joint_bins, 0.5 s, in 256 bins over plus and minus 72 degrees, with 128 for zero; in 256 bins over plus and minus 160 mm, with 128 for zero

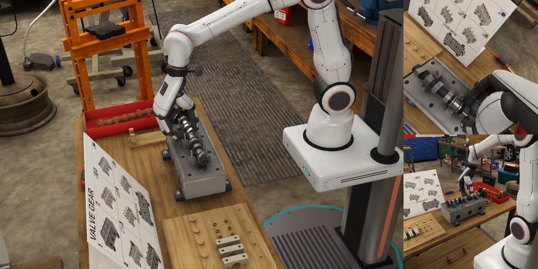R joints 10 9 105 -9 65 -40, 544 -43 143, -42 0 -91, 89 16 -42, 25, tips 21 43 176, 34 92 178, 9 86 178, -14 61 79, -31 60 72. Torso joints 472. Base. Camera 758 1172 958, -17 -81 -56, -97 24 -5

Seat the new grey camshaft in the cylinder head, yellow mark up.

133 104 160 166 82 114 75 128 122 128 128 132 128 128 137 128 129 126 136 128 125 135 128 128 128 128
